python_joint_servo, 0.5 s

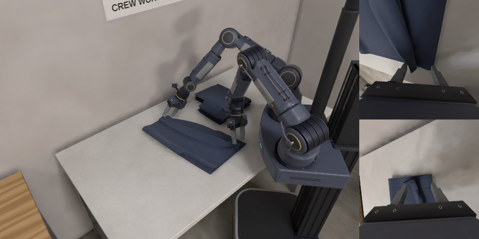R joints 17 61 8 80 -38 8 58, 663 -235 44, 53 19 -83, -53 -68 -50, 63. L joints -53 74 -1 94 -22 56 38, 268 -68 38, -15 42 -89, -60 -76 -26, 63. Torso joints 583. Base. Camera 359 970 983, 15 -77 -62, -99 -16 -5
right.servo_j([0.301, 1.058, 0.140, 1.398, -0.658, 0.140, 1.004])
right.gripper.move(0.063)
left.servo_j([-0.919, 1.298, -0.009, 1.638, -0.378, 0.984, 0.667])
left.gripper.move(0.063)
torso.move(0.583)
base.move(0.000, 0.000, 0.000)

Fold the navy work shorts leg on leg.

right.servo_j([0.383, 0.992, 0.184, 1.473, -0.666, 0.138, 0.954])
right.gripper.move(0.077)
left.servo_j([-0.973, 1.307, 0.025, 1.599, -0.343, 1.030, 0.704])
left.gripper.move(0.077)
